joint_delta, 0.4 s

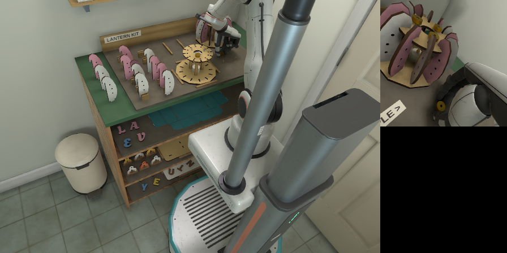R joints 18 31 102 -66 43 87, 638 -285 893, 0 0 -100, 29 -96 0, 27, tips 21 42 176, 34 90 178, 9 91 178, -14 57 94, -30 56 85. Torso joints 533. Base. Camera -336 526 1699, 55 -37 -75, -49 -87 7

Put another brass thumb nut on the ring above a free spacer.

R499499503497500503490t500505500i499495500m500496500r500500499l500500500 B500500500
